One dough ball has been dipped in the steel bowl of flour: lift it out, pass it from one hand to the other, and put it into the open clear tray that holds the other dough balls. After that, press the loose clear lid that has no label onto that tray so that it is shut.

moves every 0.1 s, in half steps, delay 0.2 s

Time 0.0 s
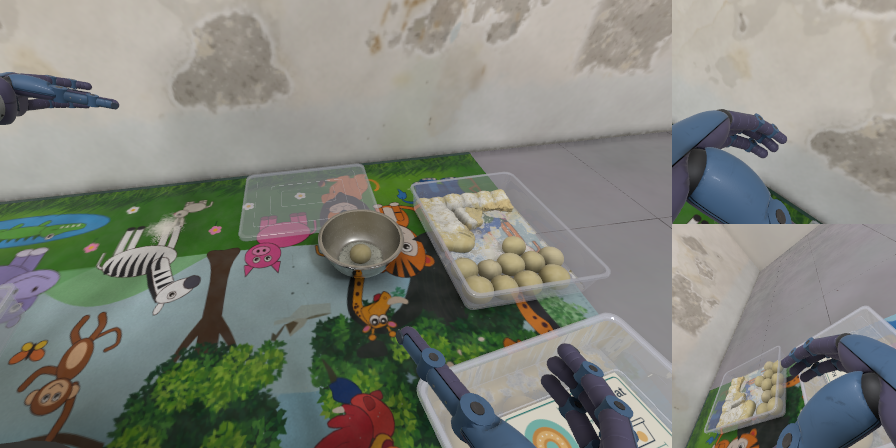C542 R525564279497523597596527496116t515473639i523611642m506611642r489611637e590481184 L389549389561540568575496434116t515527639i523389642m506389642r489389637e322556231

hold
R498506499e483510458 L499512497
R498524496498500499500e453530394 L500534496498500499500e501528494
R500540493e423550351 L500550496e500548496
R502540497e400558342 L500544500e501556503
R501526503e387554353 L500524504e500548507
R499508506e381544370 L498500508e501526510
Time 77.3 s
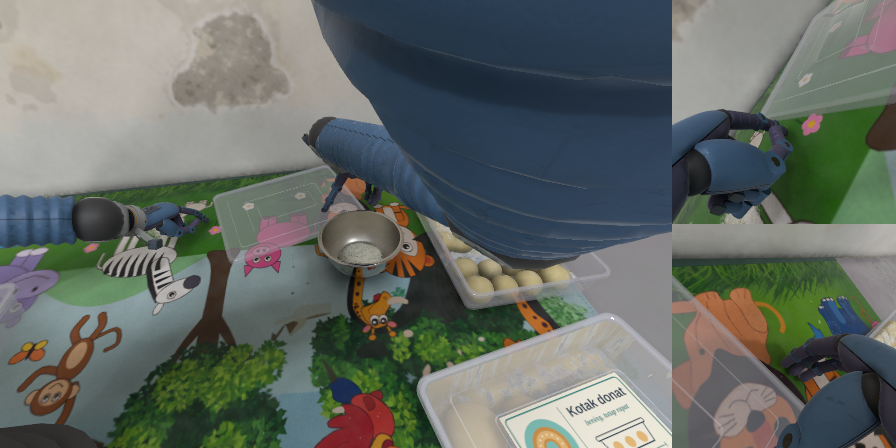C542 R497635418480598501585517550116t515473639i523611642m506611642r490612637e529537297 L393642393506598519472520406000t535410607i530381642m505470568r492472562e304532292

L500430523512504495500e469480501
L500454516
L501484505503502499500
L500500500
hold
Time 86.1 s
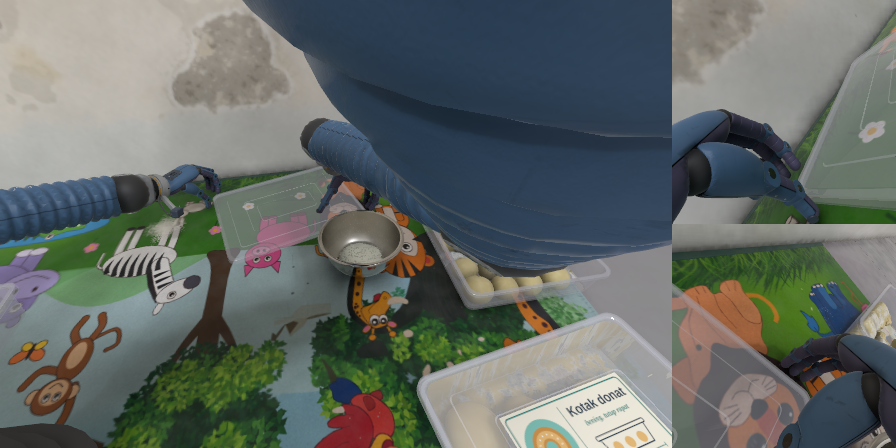C542 R495635416480598503590517540116t515473639i523611642m506611642r490612637e528539296 L401635430521588544463548420034t515483644i523434642m506435642r490434637e338544290

R500506500 Lt499501500
L500510500
Lt499502500
Lt499502500
hold
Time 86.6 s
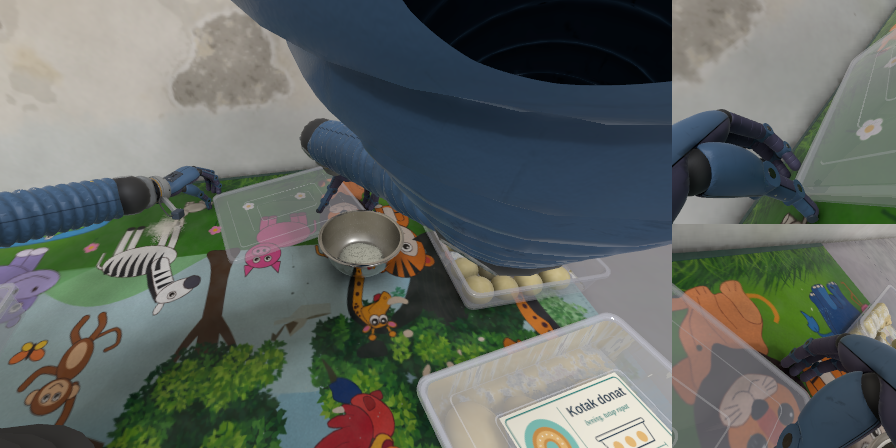C542 R495635416480598503590517540116t515473639i523611642m506611642r490612637e526539297 L401635430521588544463548421033t515482644i523434642m506435642r490434637e342545289

R497504501 L500508500
R492502498 L505504503
R487500495m499500500 L510500506
R487500495 L514500508t500502500
R490502494 L510502506t501500500
R491500495m500499500 L508502507
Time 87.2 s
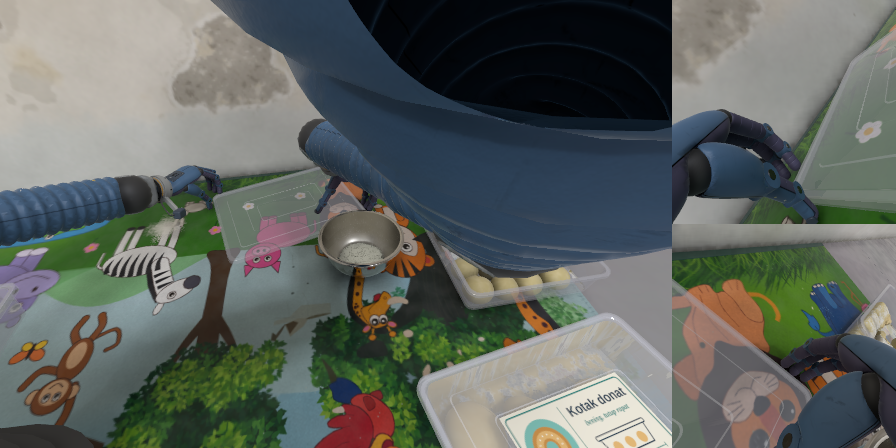C542 R493635415480598503590517540116t515473639i523611642m506611642r490612637e526539296 L403635430520588544463548420035t514484644i523434642m506435642r490434637e343545290

R490498497i500499500 L509500505t502498500
R494494499i500498500 L510494503
R497490498m501497501r500499500 L508488502t504497500
R498482496i500496501m501496501 L505480499
R494470494500500500500m501495501r500498500 L504470493t505497500
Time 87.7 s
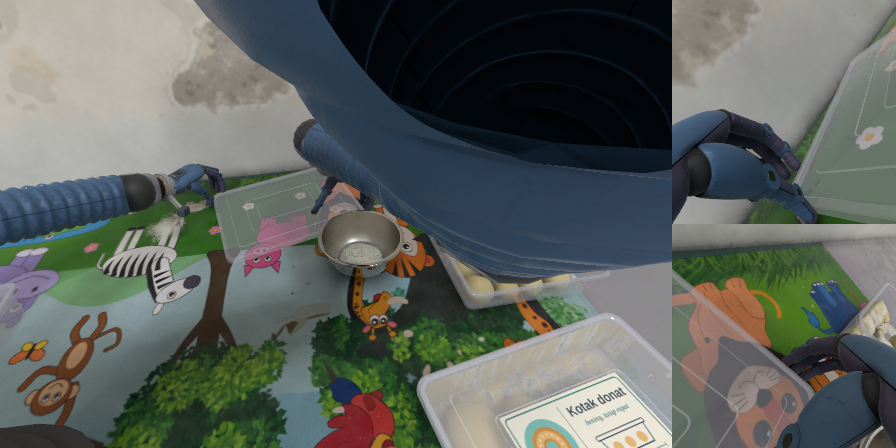C542 R492634414480598503590517540116t515473639i523614642m505614641r490613637e526540296 L404634431520588544463548420036t512485644i523434642m506435642r490434637e344544291

R495462497i501495501 L507462492t505498500
R495468497i501495501m502495501r500498501 L506468494t506498500
R497484498i501494501m502494501
Rr500498501 L506498497
Ri501494502m501494501 Lt506499500
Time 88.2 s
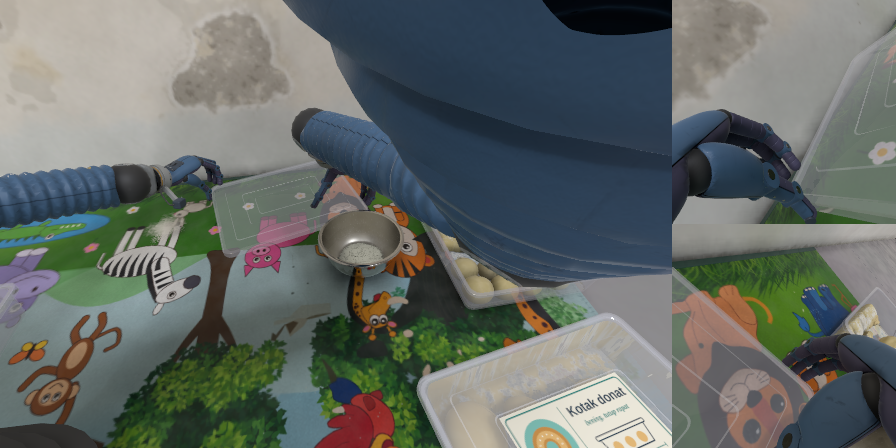C542 R492628413481598503591517539116t515473639i523613641m506613642r489612637e530539294 L404628430520588544463548421034t513483644i523434642m506435642r490434637e331540293

Rr500498500
Lt507499500
Rm501494500
hold
Lt507499500
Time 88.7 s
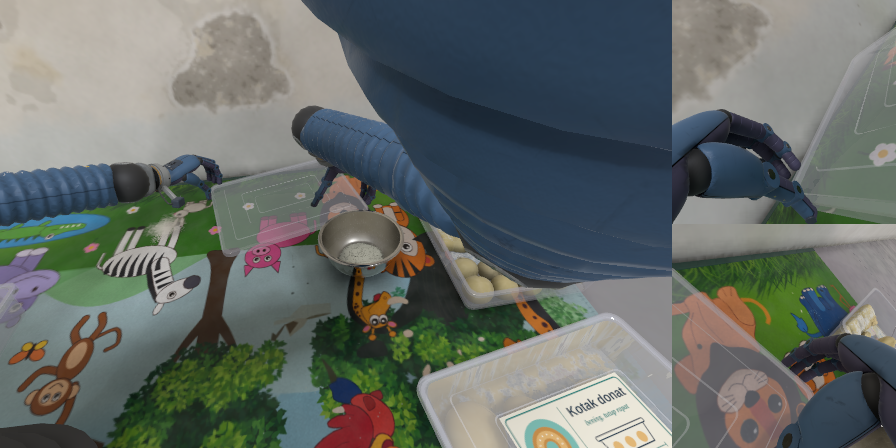C542 R492627413481598503591517539116t515473639i523612642m506612642r489612637e531539294 L404627430520588544463548421034t514483644i523434642m506435642r490434637e330540293

Ri501494502
Rm501494501
Lt507499500
Ri501494501
Rm501493501
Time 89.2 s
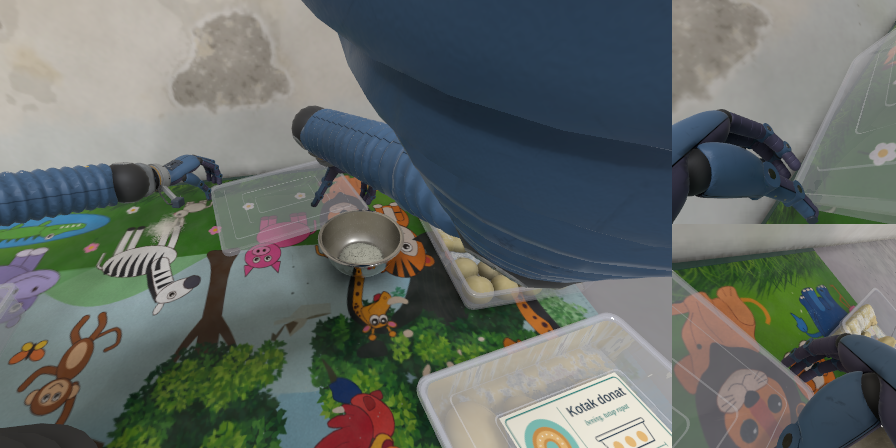C542 R492627413481598503591517539116t515473639i523612642m506612642r489611637e531539294 L404627430520588544463548421034t515483644i523434642m506435642r490434637e330540293

R493498500r501499500 L508498498e498496503
R492484502i501494501 L510484499e482488511
R490466501e517490503 L509466501e467476518
R490444501e524484502 L509444501e447460527
R493426500e528480500 L510426499e437446533
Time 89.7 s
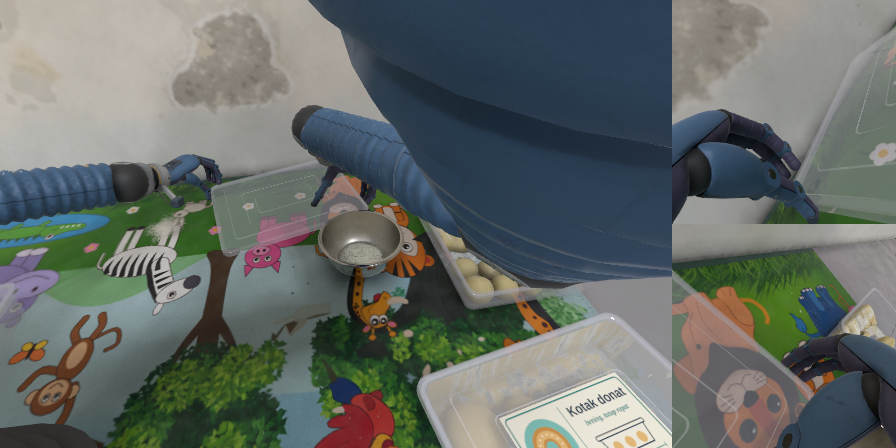C542 R493626413481598503591517539116t515473639i523611642m506611642r490611637e531539293 L404626430520588544463548421035t515484644i523434642m506435642r490434637e328539294

R507426492e539480493 L526428487e446450529
R525440480i502493501m501493500r500499501 L544442472e463464520
R549468471499494502500 L565468452499502497500e483488506
R564486470499488502500 L578486437499504497500t506497500
R570496476499482502500 L584500424498508499500
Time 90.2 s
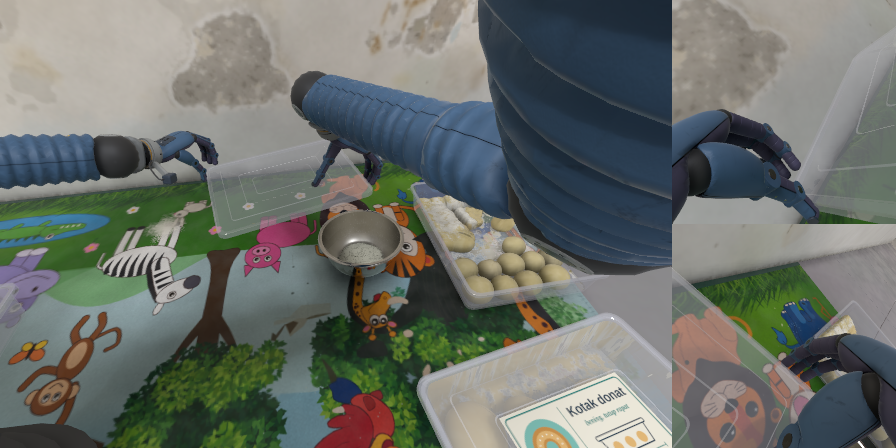C542 R496610410481598503591516538116t515473639i523611642m506611642r490612637e541534292 L408610428520587544463548421035t515484644i523434642m506435642r490434637e315528301

R567498484499476502500 L581502417498512499500
R563498491501474503500i501493502 L580498419499512497500e501514487
R563498495501474503500 L582500418499512497500e507514488
R563500495499474502500r499499500 L584502419499514497500t507496501e513516489
R560500496499474502500i501493502 L586500420499514497500e517516491
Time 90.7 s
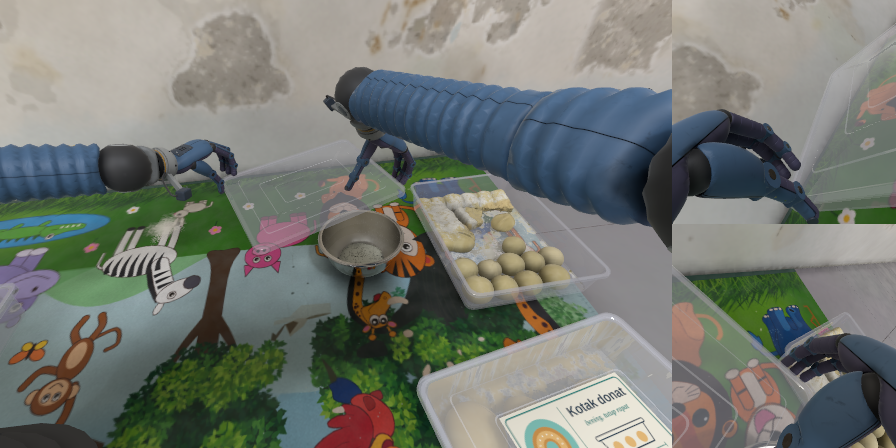C542 R515608404481598500584517552116t515473639i523611642m506611642r490611638e557527282 L426608409523587543457548424035t515484644i523434642m506435642r490434637e313530298

R559500498501474503500m500493501r500500499 L587500423499512497500t507494501e523516493
R558500499502474501500 L586500425499512497500t506491501e526516495
R557500501500474500500 L588500429499512497500t506489501
R556504503499476502500m501493501 L590504430499514497500t505488501
R555502504501476503500e526470495 L591502431499514497500t505488501e541514501
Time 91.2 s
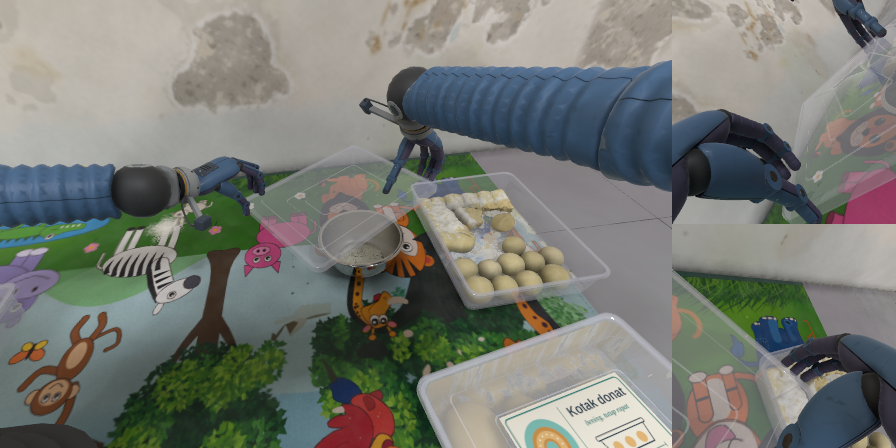C542 R533608403481598496571517569116t515473639i523611642m506611642r489612637e568519277 L446608389528587540449549429039t516489644i523434642m506435642r490434637e317534296

R554502503501474503500i501493502 L591500435498512499500t505487501
R552500507500474500500 L594498439498512499500t504486500
R552504507500474500500m502493501r500500501 L595502440499514497500t503485500
R548504509499474502500i501492502 L596502443499514497500e562514501
R545502510499474502500m502492501 L598500446501512498500t502487500e566508506
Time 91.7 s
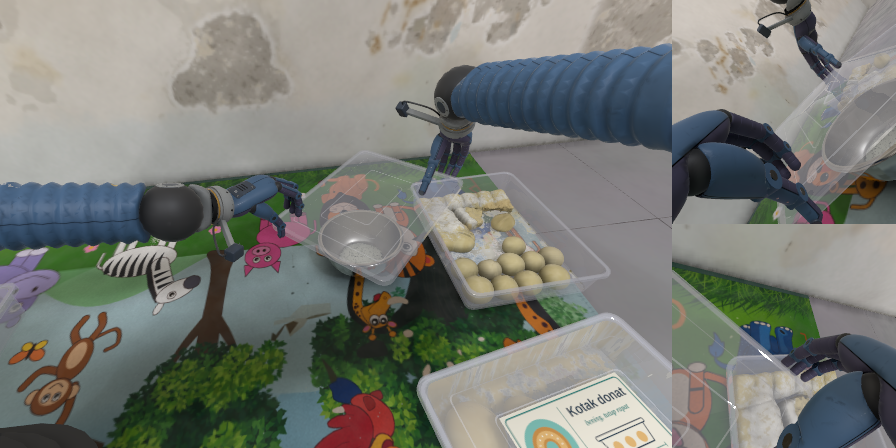C542 R549609404482598492555517582116t515473639i523612642m505612642r490612637e574512276 L468609371532588536441548435038t517487644i523434642m506435642r490434637e328537296

R545502510500472500500 L599500449501512498500e571506505
R545506510500472500500i501491502m502491501r500498500 L601504450499514497500t501487500e575508502
R541506513499474502500i501490502 L602502456499514497500e580506502
R541506513499474502500m502490501 L602504460501514498500t500487500e584512491
R540506514499472502500 L605502464501514498500t499487500e589520478
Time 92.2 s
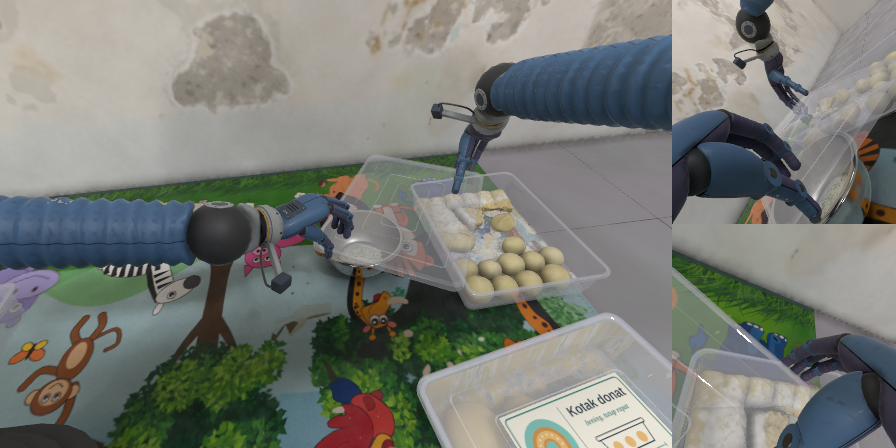C542 R564609407485598488535517592116t515473639i523612642m506612642r489613638e575508278 L493610356536588532434548443035t518484644i523434642m506435642r490434637e344539297

R540506514499472502500i501490502r500498500 L604502468501512498500t498487500e595524465
R538508515500472500500m502490501 L605504471501512498500t497487500e596516470
R537508517500472500500 L606504476501514498500t497486500e600500484
R536510518497474501500i501490502m502490501 L607504479501514498500t496486500e605486492
R536510518497474501500 L604504484501512498500e609478492
